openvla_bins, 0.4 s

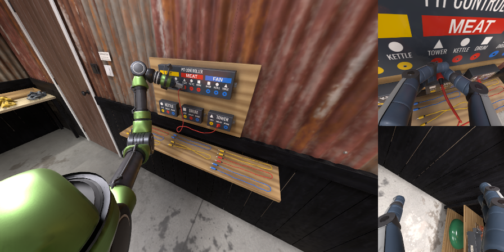R 379 579 531, 61 2 79, 67 -56 -49, 126, tips 0 -75 146, 12 74 147, -12 74 147. L -41 -224 731, 64 4 76, 70 37 -61, 0, tips 0 8 144, 12 5 141, -12 -11 146. Base. Head 27 34. Camera 1515, 0 -82 -57

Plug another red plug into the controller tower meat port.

128 128 128 128 128 128 255 128 128 128 128 128 128 128 128 128 134 126 133 128 128 128 0 128 127 127 128 129 127 128 129 127 128 128 128 128 128
